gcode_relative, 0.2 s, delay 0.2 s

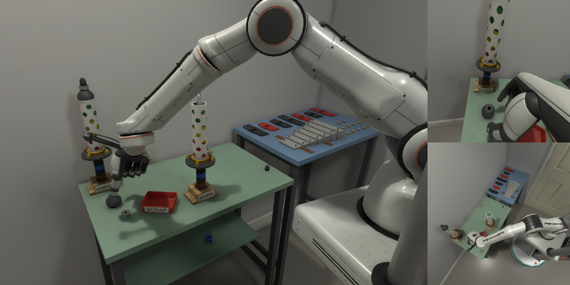R 604 555 821, 10 33 -94, 96 -29 0, 40, tips 21 24 176, 21 109 178, 9 62 105, -14 57 94, -30 56 85. Base. Camera -230 553 1330, 84 -34 -42, -38 -93 0

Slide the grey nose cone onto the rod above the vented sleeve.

G91 G1 X1.8 Y1.7 Z-7.0 A0.0 B0.0 C0.0 S40.2
